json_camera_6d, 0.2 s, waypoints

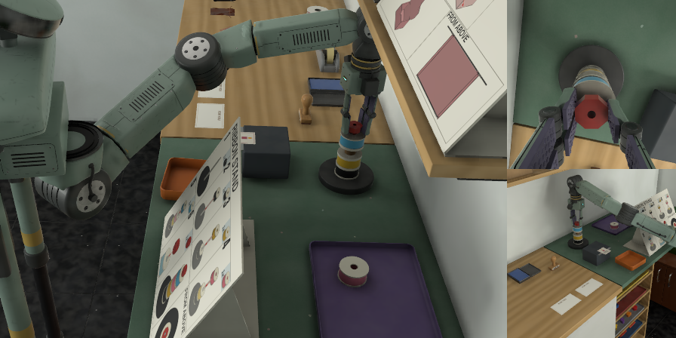R 230 -101 1442, -5 81 59, -96 11 -25, 32. Base. Camera 910, 5 -81 -59
{"arm": {"position": [0.230, -0.101, 1.442], "rotation": [0.267, 0.577, -0.772, -0.962, 0.114, -0.248], "gripper": 0.032}, "base": [0.000, 0.000, 0.000]}

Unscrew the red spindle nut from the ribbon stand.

{"arm": {"position": [0.231, -0.103, 1.441], "rotation": [0.700, 0.447, -0.557, -0.713, 0.387, -0.585], "gripper": 0.000}, "base": [0.000, 0.000, 0.000]}
